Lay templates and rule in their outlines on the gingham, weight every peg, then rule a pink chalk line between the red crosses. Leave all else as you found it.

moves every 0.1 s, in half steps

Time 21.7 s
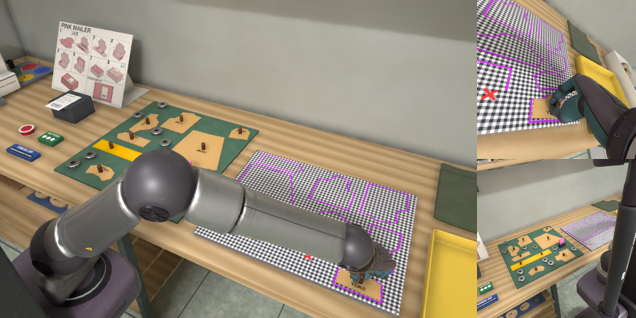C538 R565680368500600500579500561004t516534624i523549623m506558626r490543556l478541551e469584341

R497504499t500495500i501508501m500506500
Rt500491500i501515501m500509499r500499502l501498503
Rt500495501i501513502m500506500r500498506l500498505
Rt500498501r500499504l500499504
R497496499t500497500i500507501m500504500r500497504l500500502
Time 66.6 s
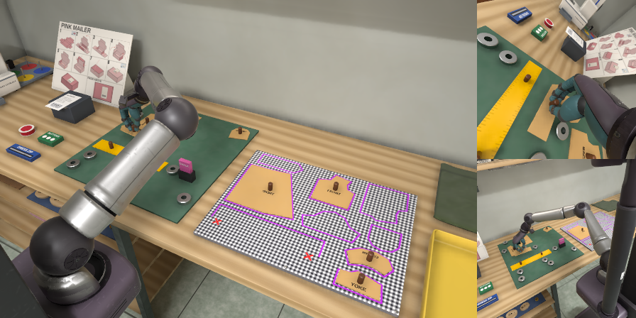C538 R406671515500600500417500556005t515536624i524556625m507555625r491540558l479540553e462608422

R606458465500570500500
R619476461500580500500e516410403
R625490460500584500500r499501499l500501499
R630496460500588500500
R630498460500588500500
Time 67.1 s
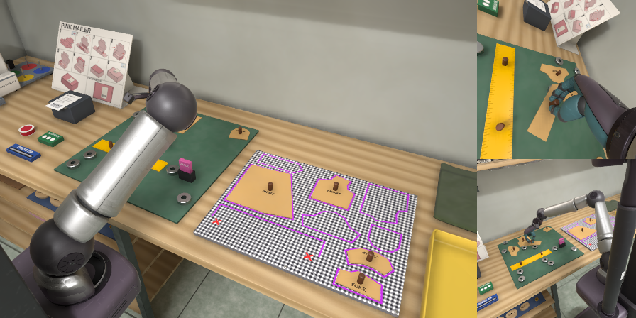C538 R430667508500600500459500591005t515536624i524556625m507555625r490541556l478541551e464590404

R629498458500588500500r500502499
R631498457500588500500
R629498458500588500500
R630498460500588500500
R630496460502590499500
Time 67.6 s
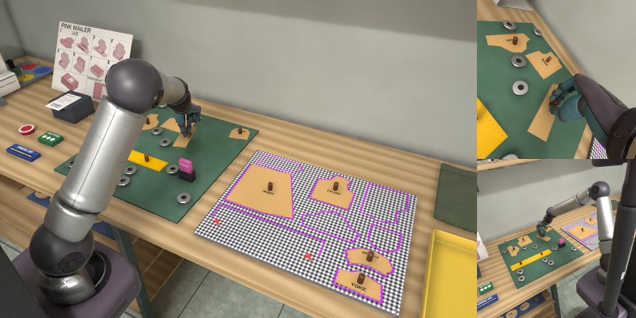C538 R455667500499600499518501598005t515536624i524556625m507555625r490543556l478541551e451574395

R630494460502590499500e426466508
R630494460501588497500
R630494460501588497500
R630496460499588498500
R630496460499590498500
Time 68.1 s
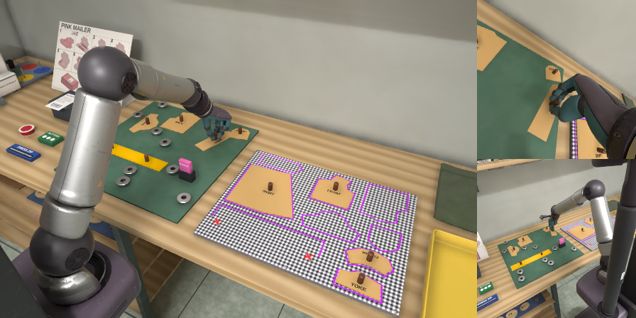C538 R481667493499600500571501571005t515536624i524556625m507555625r490543556l478541551e438569399

R630498460499590498500
R630498460499590498500
R629500458499588498500
R628498461499588498500e524544553
R627500459499588498500e537554555
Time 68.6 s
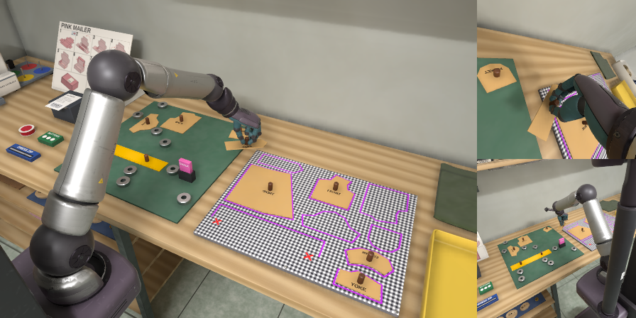C538 R506667485499600500598501518005t515536624i524556625m507555625r490543556l478541551e438575408

R627500459499588498500
R623502461499584498500
R610508465499576498500
R590518471500564500500
R564532477500544500500
